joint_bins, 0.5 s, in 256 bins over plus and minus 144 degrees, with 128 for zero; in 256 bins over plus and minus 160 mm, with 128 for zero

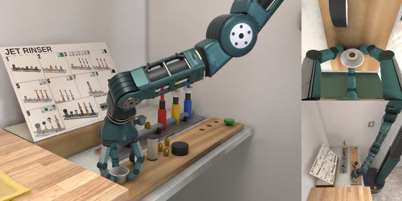R joints -73 30 42 -42 -70 -85, 280 411 19, 0 0 -100, -99 13 0, 43, tips 0 -30 152, 25 14 153, -26 15 153. Torso joints 830. Base. Camera -339 673 382, 84 -48 -25, -50 -87 0

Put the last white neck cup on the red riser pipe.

128 128 128 128 128 128 26 128 131 127 124 126 127 132 126 127 128 128 128 128
